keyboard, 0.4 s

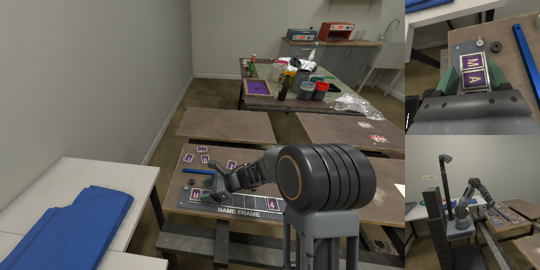R 11 581 400, -81 58 11, 14 0 99, 61. Base. Head 9 37. Camera 628, 0 61 79, 100 0 0

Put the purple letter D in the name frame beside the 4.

> r24 w59 q4
